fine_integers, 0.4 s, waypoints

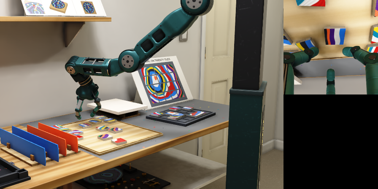R 608 -68 69, 30 -20 -94, 86 49 17, 57, tips 0 -37 152, 32 18 153, -32 18 152. Base. Camera -233 1374 479, 35 -92 -19, -93 -36 0
60790,-6844,6876,14335,23818,-219,5659,0,-3683,15241,3155,1822,15262,-3163,1826,15236,0,0,0

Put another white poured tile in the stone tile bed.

60290,-5534,6005,14069,24090,-34,5631,0,-3686,15236,3115,1856,15263,-3120,1832,15229,-3,1,2
